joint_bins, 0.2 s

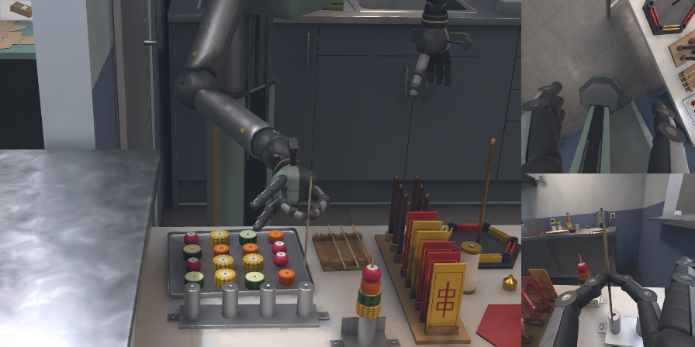R joints -11 27 13 89 29 -15 118, 534 -688 201, 71 -70 -8, -70 -71 0, 0, tips 0 -9 145, 23 96 135, 0 8 147, -23 91 138. L joints 113 -2 -115 93 -63 21 -85, 481 -62 280, 0 0 -100, 0 -100 0, 126, tips 0 76 145, 23 -74 147, 0 -74 147, -23 -74 147. Torso joints 839. Base. Camera 1195 -1807 855, -52 75 -41, 82 57 2

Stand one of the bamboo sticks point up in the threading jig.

139 128 126 108 130 148 131 0 128 128 128 128 128 128 128 128 128 128 128 128 128 128 128 129 128 128 128 255 128 128 128 128 128 128 128 128 128 128 128 128 128 128 128 128
